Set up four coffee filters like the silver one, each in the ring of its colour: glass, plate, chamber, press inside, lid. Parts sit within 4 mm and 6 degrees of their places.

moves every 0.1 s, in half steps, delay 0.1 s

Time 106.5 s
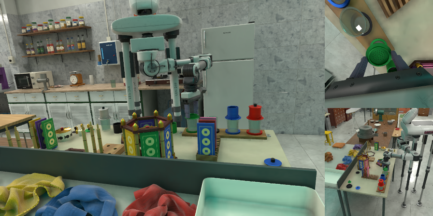C514 R534583524501600500436501423068e568518608

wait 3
R500484500
R498468500502502502503
R488470503504510504500
R479484508506520505500
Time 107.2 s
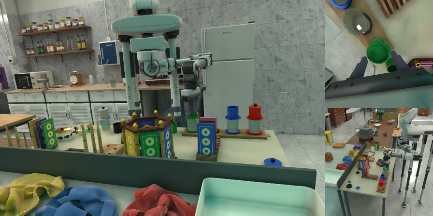C514 R533578524500600501433501425068e568515607

R469492511509528509500
R465494513511532511500
R463494513513534511500
R463494515513534509500
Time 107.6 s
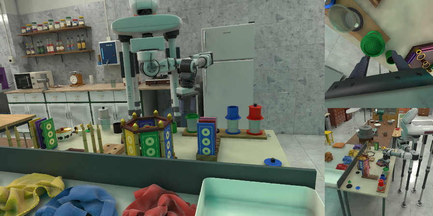C514 R527577527495600508420501440071e569515604

R463496515513534509500
R463496515515534509500
R465496515517534507500
R465496515514534505500
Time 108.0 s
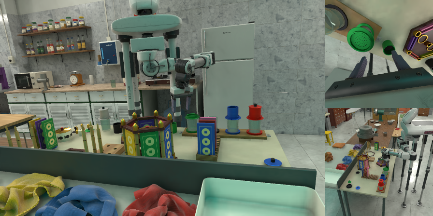C514 R519576530493598520408501462071e570515597

R465498515514534505500
R467500515516534505500
R469508513516532503500
R471518513514532501500e497488440
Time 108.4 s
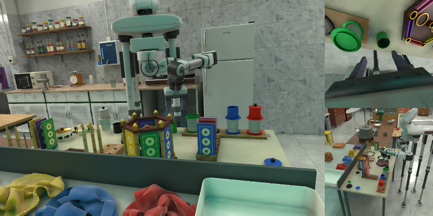C514 R512576533496595532401501486071e570514586

R475536512512526501500e493480442
R481550508510520501500
R490554503
R496548502
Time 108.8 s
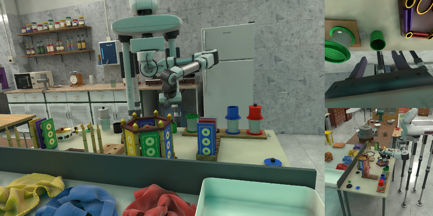C514 R507584535502591541400501504071e570513574

R500528502500500500500
R500510500
hold
hold
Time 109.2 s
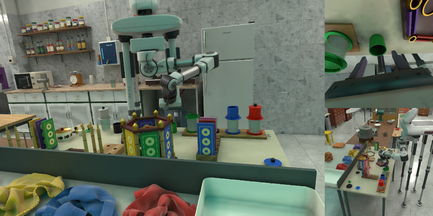C514 R507589535502591541400501504071e570516573

R500514500
R500528500
R500534500
R500534500500500500476
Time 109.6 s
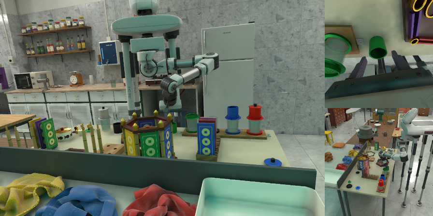C514 R507594535502591541400501504071e569519572

R500530500
R500522500
R500512500
hold
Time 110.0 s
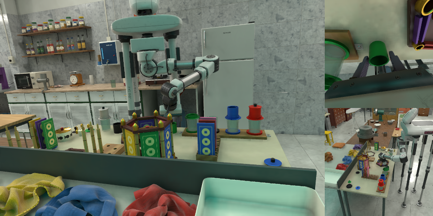C514 R507599535502591541400501504051e569521571

hold
hold
R500502500500500500495
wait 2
R500480500
R500454500
R502422500
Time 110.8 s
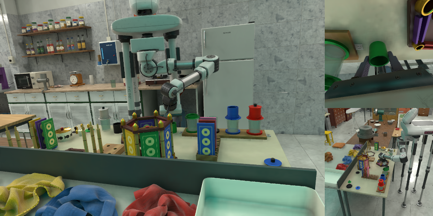C514 R507596535502591541400501504050e569519572

R508404497500498500500
R525400490500494500500
R545408484500492500500
R568426476502488500500e491432541
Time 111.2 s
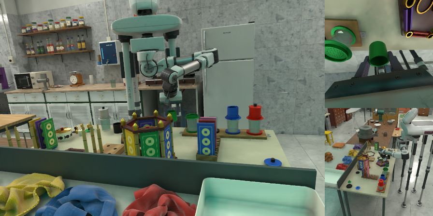C514 R510577534501592540400501501050e569507578

R586448469502484500500e491440541
R589468466500482500500e495470535
R582486469500484500500e500496522
R556504479500490498500e501504506
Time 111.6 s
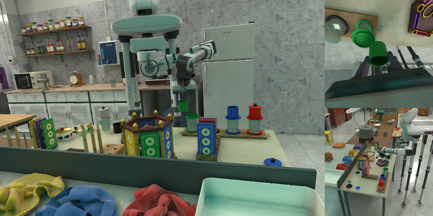C514 R527567527496591540401500490050e568500585

R529520489500496498500e502508500
R512516497
R504506498
hold
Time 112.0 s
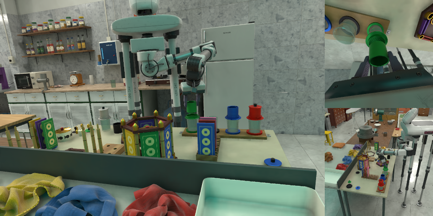C514 R533569525496591540401501487050e568501585

hold
R498514500
R498528502
R498532502
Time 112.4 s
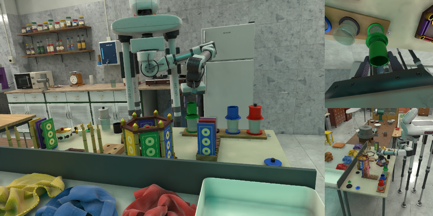C514 R533572525496591540401501487050e569502585

R498526500
R500516500
hold
hold
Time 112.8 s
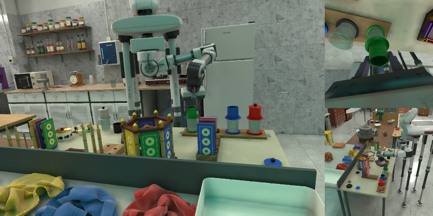C514 R533576525496591540401501487050e569504584

R500500500500500500512
hold
hold
hold
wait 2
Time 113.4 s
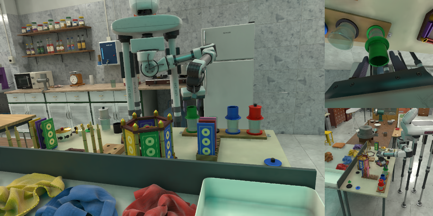C514 R533576525496591540401501487062e569505584

hold
hold
R500480500
R500460498500498500500
R501456494500496500500
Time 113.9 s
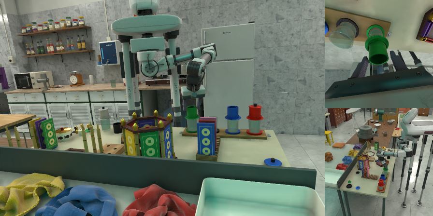C514 R533572525496591540401501486062e569502585

R503464488500490500467
R504476474502480500500
R507486461502472500500
R508492451502466502500
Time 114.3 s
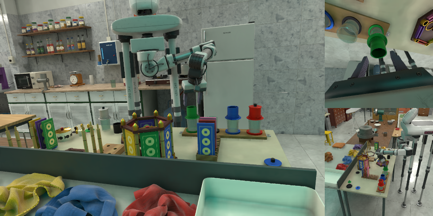C514 R534566521491591540403501476059e568500583

R510492447502462502500
R509492445502460500500
R509494445502460500500
R509494445500462502500
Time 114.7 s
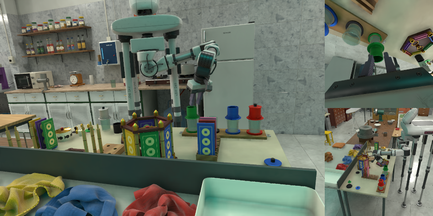C514 R536564509478590537415501447029e568501575

R509494445500462502500e496498472
R509494445500460502500
R509494443500462500500
R511494445502462500500
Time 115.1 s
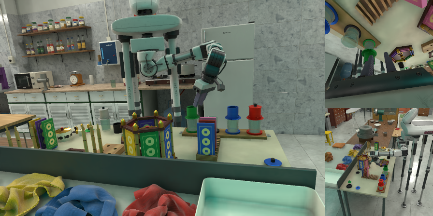C514 R537563498468590530431500428029e567501571

R511494443502462502500
R511494443500460502500
R509494443500460502500
R511494445500462502500
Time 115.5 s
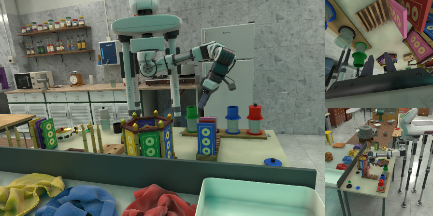C514 R540561486460589521454501411029e566502565

R511494443500462502500
R511494443500460502500
R511494443498460502500e494498480
R513494443498462502500e492494481
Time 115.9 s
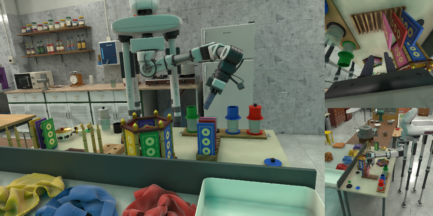C514 R542560472453588507485500401029e565503559

R513494443500462502500e492498479
R513494443500460502500
R513496441498462502500
R513496443498462500500
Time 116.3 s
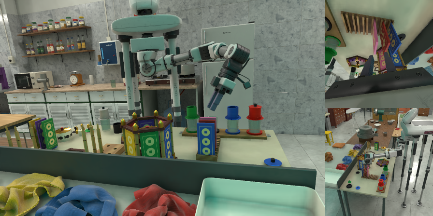C514 R544559461452587495510500401029e563503555

R513496443498460500500
R515496441498460502500
R515498441498462502500
R515500441498462502500
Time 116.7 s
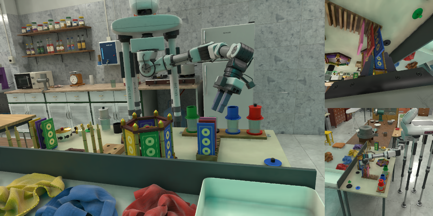C514 R547558449454587481538500407029e562504551

R517502442498460500500
R517504442498460500500
R515504442498462502500
R515506442498462502500
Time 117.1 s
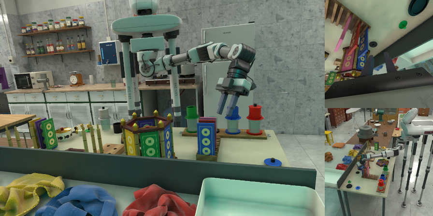C514 R551558435461586466565500424029e559504544

R517510444498460500500
R517512444496460500500
R517514442496462500500e481498469
R517520442498462500500e477500466
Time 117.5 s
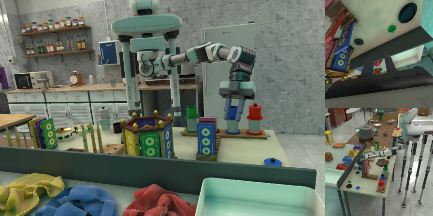C514 R555561423471585455584500446029e555504538

R517524442498460500500e475502464
R519532446496460500500
R519540446496460500500
R519558446498462500500
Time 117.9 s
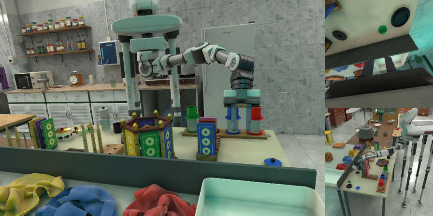C514 R558566412483584448595500469029e551505532

R517574446498464500500
R514590457498470498500
R510596471498478498500
R507584485498488500500
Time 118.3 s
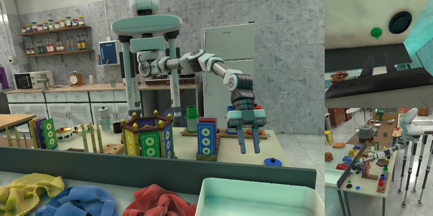C514 R561585402497583444600500494029e542517521

R504562496
R502532500500498498500
hold
hold
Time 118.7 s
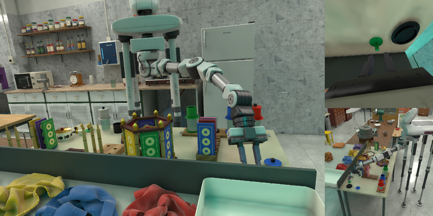C514 R562593401499583444600499497029e541522519

hold
R500518500500502502500
R498532500500502502479
R498538500
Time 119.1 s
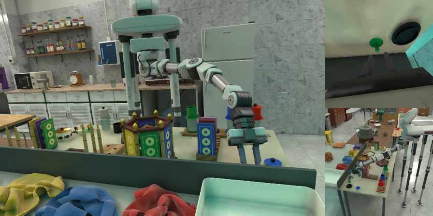C514 R562596401497583444600500496029e540525518

R500528500
R500518500
R500506500
hold
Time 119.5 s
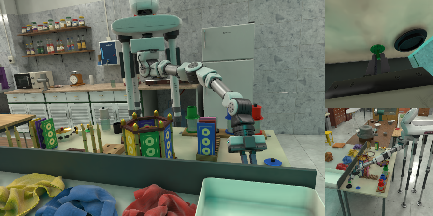C514 R562600401498583444600500496011e539528518

hold
R500502500500500500497
R500502500500500500497
R500502500500500500497
R500502500502500500497
R500502500502500500497
R500502500500500500497
R500490500500500500497
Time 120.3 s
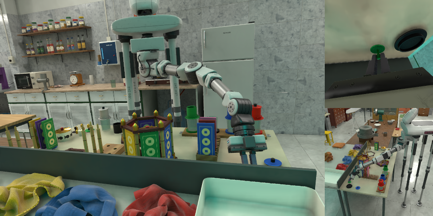C514 R562600401498583444600500496011e539528518

R500470500500500500497
R498440502500502498497
R499414510500504498497
R496402522500508500497
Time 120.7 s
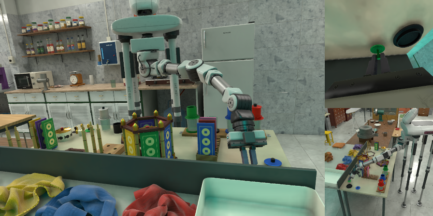C514 R561592401498583444600499495011e542519520

R491400535500514502497
R484406550500522502497
R481414564500528500497e542432567
R478428576500532500497
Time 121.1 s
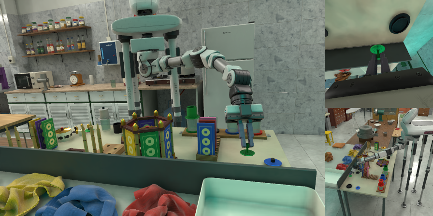C514 R559572410491583444599499483011e551504532

R475442582500536500497
R475458588502538502497
R475466588502538502497
R476476590500538502497
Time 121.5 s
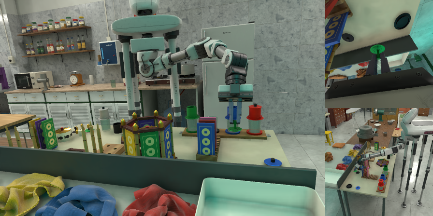C514 R554560428478583449591499459011e559498549

R476482590500540502497
R476488590500540502497
R474494591500538502497
R476498590500538500497
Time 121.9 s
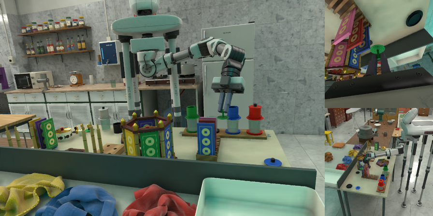C514 R549557447465583457576499435011e565498564

R476500592500538500497e515506559
R476504592502540502497e511506557
R476504592502540502497
R478504590500538502497
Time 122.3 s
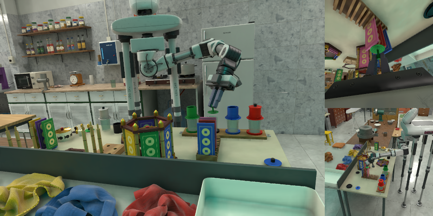C514 R544557467455584469556499417011e567499577

R478504592500538502497
R478504592500538502504
R478504592500538500500
R480504592502538500500e500504546
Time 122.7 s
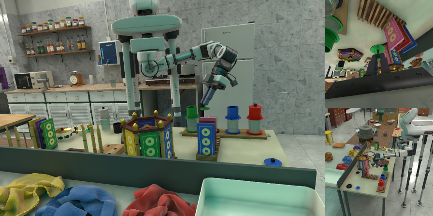C514 R540558484448583480535499406011e568501586

R480504592502538502500e498502546
R480504592500540502500e496504547
R480506592500540500500e494504551
R482506590502536500500
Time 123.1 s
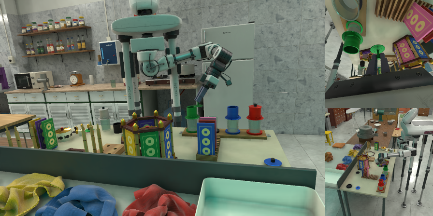C514 R536559506445584498504500400011e568502599

R481508586502534502500
R486510569500530502500
R490514547500520500500
R494514525502510500500
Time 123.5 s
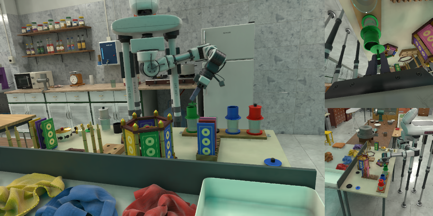C514 R533561521446583509483500401011e567504606

R499508510
R500502502500502500500
hold
hold
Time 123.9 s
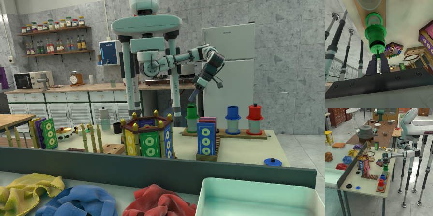C514 R532562525447584513478501402011e567504607

R500516498
R500532498
R500540498e504514496
R500538500
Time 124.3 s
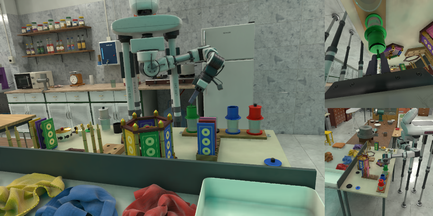C514 R532566524446583513478501402011e567506607

R498536500
R500530500
R500518500
hold
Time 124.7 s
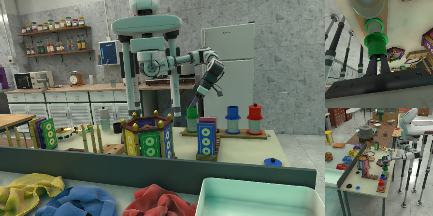C514 R532573524446583513478501402011e568509606

hold
R500502500500500500510
R500502500500500500505
hold
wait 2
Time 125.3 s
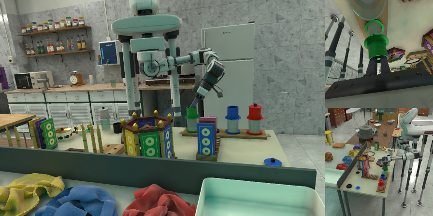C514 R532574524446583513478501402014e568510606

hold
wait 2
R500478500
R498460498
R490458495
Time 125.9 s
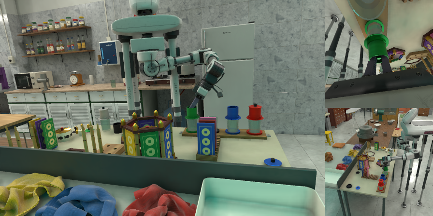C514 R532571524447584512478501402016e567508607

R473468488500500498517
R448480476497500494500
R423490466497498492500e503472460
R405496464497498490500
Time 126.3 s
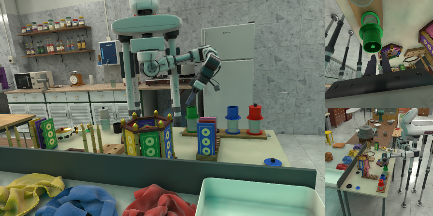C514 R526566522448585512478500402016e567505604

R397500465497500490500
R393502467497500490500
R393504471497498490500
R392504477497498490500e486462409
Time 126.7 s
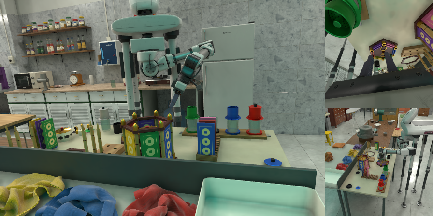C514 R502565514456589510479500402033e568497586

R392504481497498490500e482462405
R390506485497498490500e483488401
R389506491497498490500e477500394
R390506499497500490500e470510388
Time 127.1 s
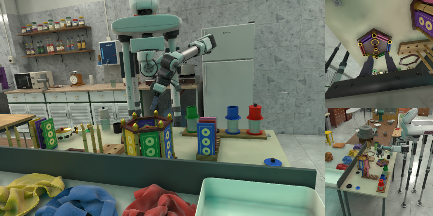C514 R479567510463592508480500402033e563493564

R390506505497500490500e458494387
R391506511497498490500e444494384
R391506519497498490500e436494387
R392506527497498490500e426508386
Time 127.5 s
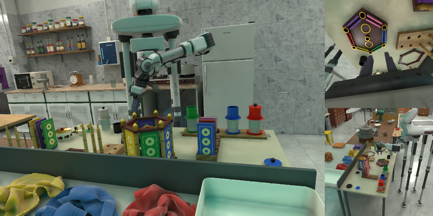C514 R455568512470595506480500402033e552492540

R394506531497498490500e414508389
R397506539499500490500e401496396
R399506545499500490500e391506401
R404506552497498490500e380506412
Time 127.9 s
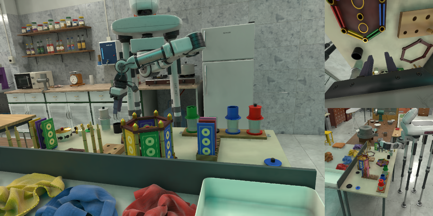C514 R433569519478597504481500402033e531493517

R406506556497498490500e369494427
R409508562497498490500e364512433
R411512568497500490500e357516444
R416516571499500490500e352506460
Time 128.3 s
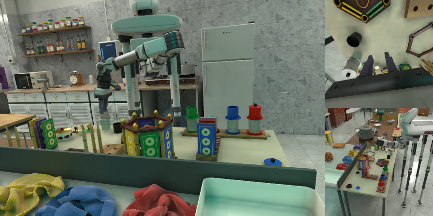C514 R413571532485599502482499402033e502494503

R420518573499498490500e350496479
R424524579499498490500
R429532580497500490500
R434542578497500490500
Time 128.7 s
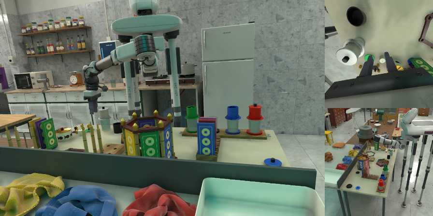C514 R396576548493600501483499402033e470494500

R440552573499500492500
R453568562499500494500
R466578549500500496500
R480572530500500498500
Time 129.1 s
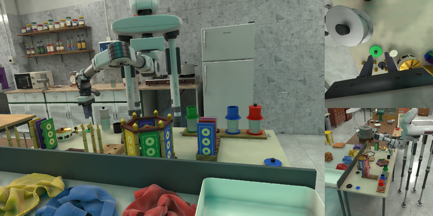C514 R385588563499600499483499402033e446502505

R491554513
R498528502
R500508500
hold
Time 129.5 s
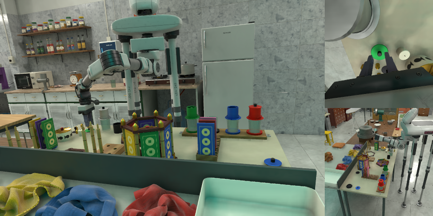C514 R383598565499600499483499401033e442506505

hold
R498506498
R496512498
R496516498
